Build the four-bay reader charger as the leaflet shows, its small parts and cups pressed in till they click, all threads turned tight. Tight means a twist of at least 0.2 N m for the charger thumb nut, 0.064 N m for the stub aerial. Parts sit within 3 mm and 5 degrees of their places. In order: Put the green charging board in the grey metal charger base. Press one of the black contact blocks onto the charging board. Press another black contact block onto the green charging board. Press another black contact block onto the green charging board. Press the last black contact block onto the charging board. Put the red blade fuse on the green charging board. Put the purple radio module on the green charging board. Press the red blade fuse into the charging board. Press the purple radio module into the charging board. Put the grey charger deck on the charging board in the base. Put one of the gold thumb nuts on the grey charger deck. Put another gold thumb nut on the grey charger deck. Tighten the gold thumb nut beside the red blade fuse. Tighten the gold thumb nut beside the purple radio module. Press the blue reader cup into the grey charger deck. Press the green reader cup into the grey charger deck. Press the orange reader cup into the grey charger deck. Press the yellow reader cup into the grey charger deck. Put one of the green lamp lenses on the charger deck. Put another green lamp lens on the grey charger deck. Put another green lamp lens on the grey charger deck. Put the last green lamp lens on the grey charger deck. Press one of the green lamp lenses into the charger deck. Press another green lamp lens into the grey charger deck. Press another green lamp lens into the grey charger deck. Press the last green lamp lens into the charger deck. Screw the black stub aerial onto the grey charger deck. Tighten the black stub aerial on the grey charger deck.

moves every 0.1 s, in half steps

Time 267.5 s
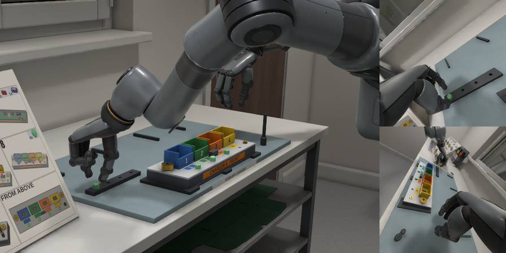C515 R529595651500600500417500445026t517526623i525568625m506568624r487540567e633524680 L452612547497600503590504457011t517473623i525434625m506456575r487460566e520521469

L500524500t500498500i500501500
L500520500t500496500i500504500
L500512500
Lt500496500i500504500
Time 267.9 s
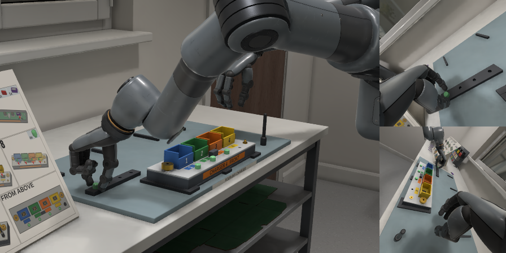C515 R529595651500600500417500445026t517526623i525568625m506568624r487540567e633524680 L452616547497600503590504458006t517469623i525437625m506456575r487460566e519523469

Lt500497500i500504500
Lt500497500i500504500
Lt500496500i500504500
Lt500496500i500504500
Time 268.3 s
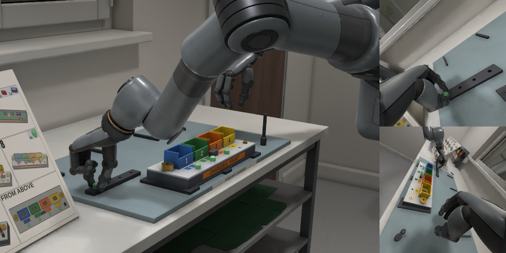C515 R529595651500600500417500445026t517526623i525568625m506568624r487540567e633524680 L452616547497600503590504458002t517467624i525441625m506456575r487460566e519523469

Lt501498499i500502499
Lt501494498i500506498m500500498r500500498
Lt501490497i499509496m500500497r500500497
Lm500500497r500500497
